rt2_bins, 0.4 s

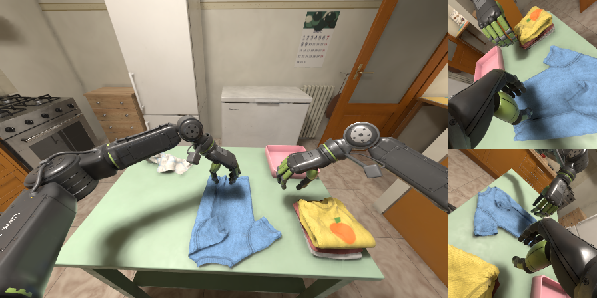R 440 -210 931, 3 10 -99, 5 99 11, 34, tips 15 22 124, 21 71 125, 4 72 125, -12 72 122, -28 74 109. L 472 10 915, -1 5 -100, -9 99 5, 34, tips 15 -22 124, 21 -71 125, 4 -71 126, -12 -72 121, -28 -74 110. Base. Camera 110 1 1310, 81 2 -58, 2 -100 0

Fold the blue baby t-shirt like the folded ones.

0 78 142 109 111 129 125 165 128 128 128 128 128 128 128 128 128 128 128 128 128 128 128 171 95 111 122 128 128 164 128 128 128 128 128 128 128 128 128 128 128 128 128 128 128 128 128 128
